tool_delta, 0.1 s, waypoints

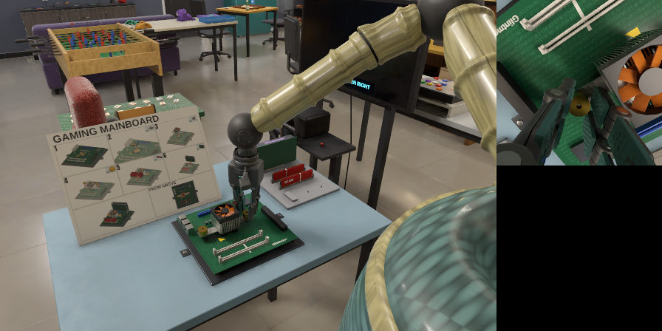R -11 585 793, 0 100 -1, -95 0 32, 21. Base. Camera 651, -1 49 87, 100 1 0

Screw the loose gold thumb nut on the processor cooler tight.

R500501500500500515491 B500500500
